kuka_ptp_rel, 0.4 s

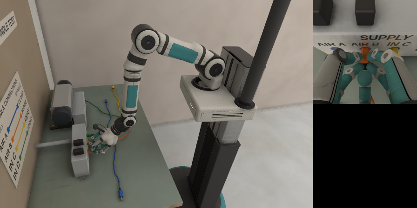R joints -9 61 114 0 -41 144, 634 92 68, 71 12 -70, -46 -67 -58, 19, tips 0 -20 147, 19 -6 147, 6 10 145, 12 -17 93, -10 -2 145. Torso joints 863. Base. Camera 478 903 904, -15 -82 -56, -99 14 7

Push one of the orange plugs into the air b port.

GRIP(26.1)
SET_thumb({thumb_x 0.0, thumb_y -4.1, thumb_z 0.0})
SET_index({index_x 4.1, index_y -0.9, index_z 0.0})
SET_middle({middle_x 15.7, middle_y 16.4, middle_z 8.1})
SET_little({little_x -18.7, little_y -7.5, little_z 6.7})
SET_base({forward -0.4, left -0.2, turn_left 0.00})
